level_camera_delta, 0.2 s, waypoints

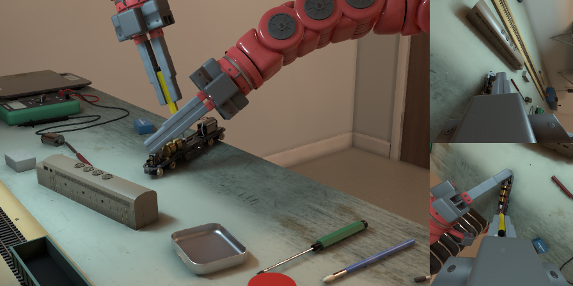R -75 194 800, 29 94 -15, -87 33 36, 10. L -90 240 711, -77 57 -28, -61 -78 11, 0. Camera 1140, -1 32 95, 100 3 0

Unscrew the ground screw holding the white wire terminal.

R501501501496491501491 L500501500500500500500
